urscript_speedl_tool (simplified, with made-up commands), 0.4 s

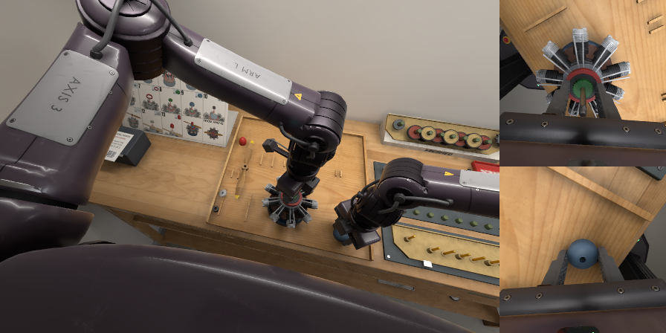R 262 626 166, 0 100 0, 30 0 -96, 43. L 112 533 248, 0 100 0, 68 0 73, 36. Base. Head 13 58. Camera 649, 0 85 53, 100 0 0

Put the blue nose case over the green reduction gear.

right: speedl(in_tool([-0.054, -0.054, -0.123, 0.00, 0.00, 0.00]), a=5)
right: rq_move(189)
left: speedl(in_tool([0.022, -0.021, -0.121, -0.02, -0.05, -0.07]), a=5)
left: rq_move(170)
set_base([0.000, 0.000, 0.000])
set_head([0.00, 0.00])
